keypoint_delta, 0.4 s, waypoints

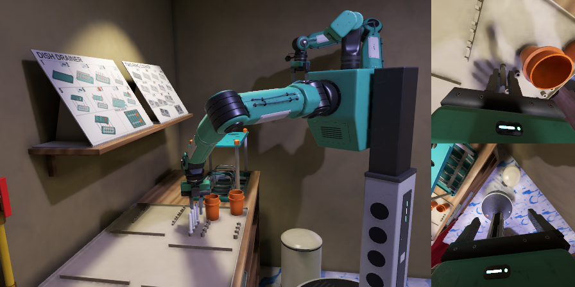R 442 21 1630, 0 100 0, 75 0 66, 110. L -93 489 1132, 0 100 0, 100 0 6, 22. Base. Camera 546, -1 19 98, 100 4 0

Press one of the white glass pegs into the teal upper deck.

R501500501 L501521501499500497499500497 B500500500
